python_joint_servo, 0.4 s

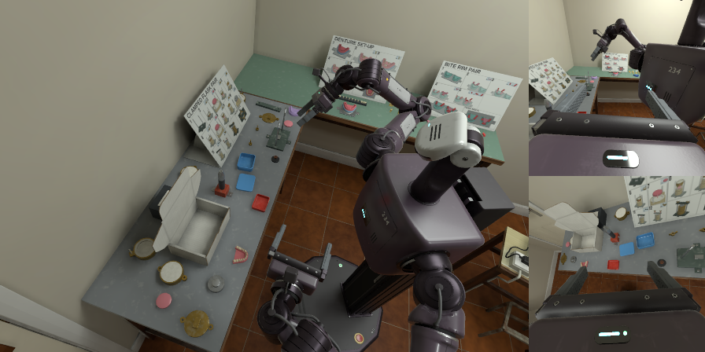R joints 90 141 -45 136 -73 39 -52, 283 -428 353, 67 15 -73, -21 -90 -37, 110. L joints 63 63 -46 114 -43 70 -112, 364 78 389, -46 -89 -7, -89 46 -2, 110. Torso joints 681. Base. Camera 546 383 1039, -12 -61 -78, -99 8 8
right.servo_j([1.578, 2.454, -0.788, 2.377, -1.266, 0.686, -0.904])
right.gripper.move(0.110)
left.servo_j([1.097, 1.107, -0.808, 1.982, -0.755, 1.215, -1.957])
left.gripper.move(0.110)
torso.move(0.681)
base.move(0.000, 0.000, 0.000)

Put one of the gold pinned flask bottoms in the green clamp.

right.servo_j([1.485, 2.498, -0.884, 2.167, -1.265, 0.806, -1.381])
right.gripper.move(0.095)
left.servo_j([1.096, 1.106, -0.809, 1.983, -0.754, 1.213, -1.957])
